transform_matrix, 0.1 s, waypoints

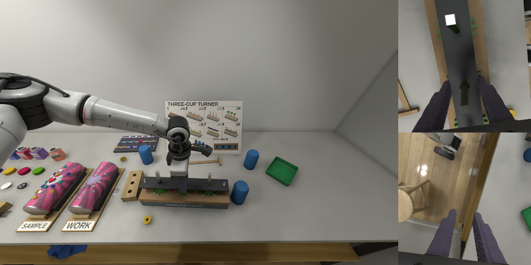R 269 -350 329, 0 0 -100, 96 28 0, 30. L 429 120 99, 0 0 -100, -99 -13 0, 48. Base. Head 10 38. Camera 155 14 573, 78 13 -61, 17 -99 0
right matrix: -0.280 0.960 -0.003 0.269 0.960 0.280 -0.002 -0.350 -0.001 -0.004 -1.000 0.329; gripper: 0.030
left matrix: 0.127 -0.992 -0.003 0.429 -0.992 -0.127 0.002 0.120 -0.003 0.003 -1.000 0.099; gripper: 0.048
base: 0.000 0.000 0.000
head: 0.167 0.662

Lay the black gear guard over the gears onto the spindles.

right matrix: -0.290 0.957 -0.005 0.270 0.957 0.290 -0.001 -0.351 0.001 -0.006 -1.000 0.329
left matrix: 0.120 -0.993 -0.002 0.429 -0.993 -0.120 0.001 0.120 -0.001 0.001 -1.000 0.099; gripper: 0.059
head: 0.164 0.662
